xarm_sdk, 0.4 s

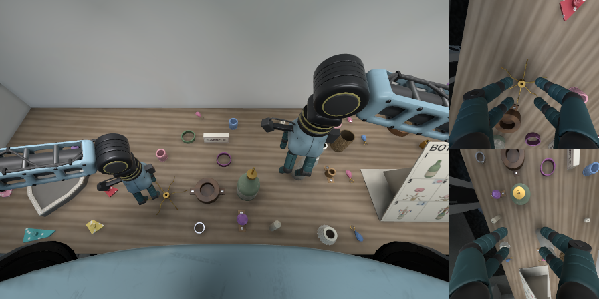R 333 -160 270, 1 1 -100, 98 -17 0, 50, tips 19 -33 131, 19 33 131, -19 33 131, -19 -33 131. L 312 237 103, -1 0 -100, 91 42 -1, 34, tips 19 25 131, 19 -25 131, -19 -25 131, -19 25 131. Base. Head 0 60. Camera 120 0 684, 50 0 -87, 0 -100 0
right.set_servo_cartesian([333.0, -160.3, 270.1, 179.7, -0.3, 80.0])
right.set_gripper_position(379)
right.move_thumb(18.5, -32.9, 131.2)
right.move_index(18.6, 33.1, 130.8)
right.move_middle(-18.6, 32.7, 130.5)
right.move_ring(-18.6, -33.2, 130.9)
left.set_servo_cartesian([312.0, 236.7, 102.8, -179.5, -0.1, 114.9])
left.set_gripper_position(256)
left.move_thumb(18.6, 25.1, 131.1)
left.move_index(18.6, -24.7, 130.7)
left.move_middle(-18.6, -24.7, 130.7)
left.move_ring(-18.6, 24.8, 130.7)
base.move(0.0, 0.0, 0.0)
head.move(0.1, 60.2)

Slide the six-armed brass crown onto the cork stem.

right.set_servo_cartesian([330.1, -272.5, 311.8, 180.0, 0.2, 80.0])
right.set_gripper_position(380)
right.move_thumb(18.5, -32.7, 131.3)
right.move_index(18.6, 33.4, 130.8)
right.move_middle(-18.6, 33.1, 130.6)
right.move_ring(-18.6, -33.4, 130.9)
left.set_servo_cartesian([309.3, 226.0, 56.5, -180.0, -0.1, 106.5])
left.set_gripper_position(259)
left.move_thumb(18.6, 25.3, 131.1)
left.move_index(18.6, -24.4, 131.2)
left.move_middle(-18.6, -24.4, 131.2)
left.move_ring(-18.6, 24.5, 131.2)
base.move(-0.1, 0.0, 0.0)
head.move(0.1, 60.1)
